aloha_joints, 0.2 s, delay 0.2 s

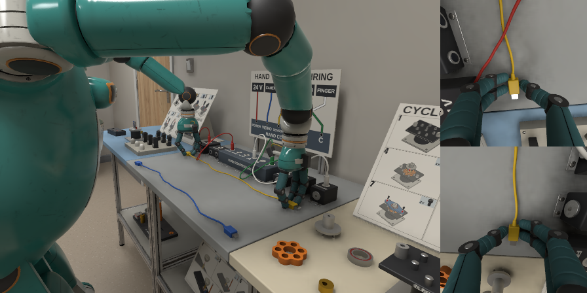R joints 95 57 -108 77 106 -58 27, 538 -290 817, 0 0 -100, 99 13 0, 17, tips 0 -18 146, 12 17 146, -12 16 147. L joints 101 54 -117 77 113 -53 25, 537 271 817, -1 -1 -100, -99 15 1, 17, tips 0 18 146, 12 -16 147, -12 -17 146. Torso joints 473. Base. Camera 26 -729 1126, 54 80 -25, 83 -56 1
[1.757, 0.936, -2.050, 1.352, 1.973, -0.926, 0.439, 0.14, 0.000, 0.018, 0.146, 0.012, -0.016, 0.147, -0.012, -0.017, 0.146, 1.655, 0.999, -1.882, 1.348, 1.846, -1.009, 0.464, 0.14, 0.000, -0.018, 0.146, 0.012, 0.017, 0.146, -0.012, 0.016, 0.147, 0.473, 0.000, 0.000, 0.000]

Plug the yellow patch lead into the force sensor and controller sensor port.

[1.757, 0.935, -2.050, 1.349, 1.972, -0.925, 0.438, 0.10, 0.000, 0.015, 0.145, 0.012, -0.015, 0.147, -0.012, -0.014, 0.146, 1.653, 0.998, -1.881, 1.343, 1.845, -1.006, 0.462, 0.00, 0.000, -0.015, 0.146, 0.012, 0.014, 0.147, -0.012, 0.014, 0.147, 0.472, 0.000, 0.000, 0.000]
